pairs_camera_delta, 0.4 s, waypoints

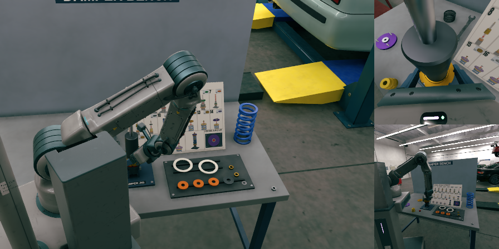R -210 125 1357, -63 29 72, 54 -49 68, 83. Base. Camera 1053, 6 -79 -62

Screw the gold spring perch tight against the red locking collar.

position x=+1 y=+0 z=+0 rotation rx=-0.5 ry=+6.0 rz=+4.8 grip=-10 | base forward=+0 left=+0 turn_left=+0.0
